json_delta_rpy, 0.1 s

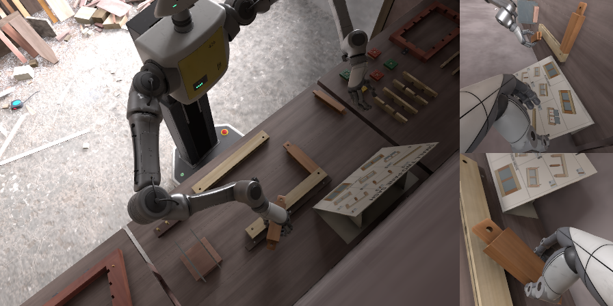R 641 -220 79, 12 -23 -96, 89 45 0, 41, tips 14 21 134, 25 78 136, 6 79 135, -11 79 131. L 627 369 231, 78 6 -62, -8 100 0, 59, tips 12 -13 134, 25 -88 136, 6 -88 135, -11 -89 131. Base. Camera 825 -525 1388, -36 29 -89, 74 67 -8

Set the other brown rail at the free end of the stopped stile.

{"right": {"position": {"x": -13.9, "y": -2.6, "z": -0.6}, "rotation": {"roll": 0.3, "pitch": -0.3, "yaw": 4.3}, "grip": 0.25, "thumb": {"thumb_x": 0.0, "thumb_y": 0.1, "thumb_z": 1.0}}}
